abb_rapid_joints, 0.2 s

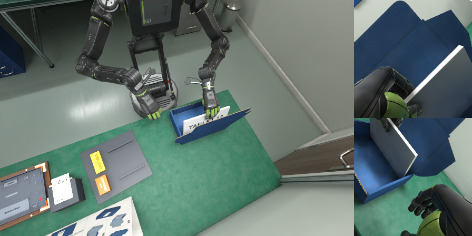R joints 49 39 -42 103 50 -78 18, 538 -168 968, 0 0 -100, 90 44 0, 36, tips 16 21 124, 21 72 125, 4 73 126, -12 73 121, -27 75 109. L joints 52 26 -55 90 10 -55 45, 657 90 974, 46 -3 -89, -86 21 -46, 4, tips 16 -36 124, 20 -57 125, 2 -53 125, -12 -52 121, -28 -51 109. Torso joints 459. Base. Camera 885 -259 1740, -32 23 -92, 36 93 10
T_ROB_R: MoveAbsJ [48.6,39.0,-42.0,103.4,50.1,-77.8,18.0], vmax, fine, tool0;
T_ROB_R: g_MoveTo 36.4;
T_ROB_R: Set_thumb [15.5,21.3,123.8];
T_ROB_R: Set_index [21.3,72.3,125.2];
T_ROB_R: Set_middle [4.3,73.0,125.6];
T_ROB_R: Set_ring [-12.2,72.8,121.2];
T_ROB_R: Set_little [-27.2,75.1,109.4];
T_ROB_L: MoveAbsJ [51.9,25.7,-55.2,90.4,9.9,-55.3,45.5], vmax, fine, tool0;
T_ROB_L: g_MoveTo 4.2;
T_ROB_L: Set_thumb [15.6,-35.9,124.0];
T_ROB_L: Set_index [20.0,-56.7,125.4];
T_ROB_L: Set_middle [2.5,-53.4,125.4];
T_ROB_L: Set_ring [-12.3,-51.6,121.3];
T_ROB_L: Set_little [-27.8,-50.8,108.7];
Set_torso [459.2];
Set_base [0.0,0.0,0.0];

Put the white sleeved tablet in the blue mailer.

T_ROB_R: g_MoveTo 36.6;
T_ROB_R: Set_thumb [15.5,21.2,123.8];
T_ROB_R: Set_index [20.9,72.8,125.2];
T_ROB_R: Set_middle [4.3,73.5,125.7];
T_ROB_R: Set_ring [-12.1,72.8,121.2];
T_ROB_R: Set_little [-27.3,75.4,108.7];
T_ROB_L: MoveAbsJ [51.1,25.6,-54.7,90.2,9.0,-54.3,46.4], vmax, fine, tool0;
T_ROB_L: g_MoveTo 0.0;
T_ROB_L: Set_thumb [14.7,-74.0,104.0];
T_ROB_L: Set_index [19.6,-32.9,113.3];
T_ROB_L: Set_middle [5.2,-39.5,117.5];
T_ROB_L: Set_ring [-11.8,-48.2,119.7];
T_ROB_L: Set_little [-28.0,-50.6,108.4];
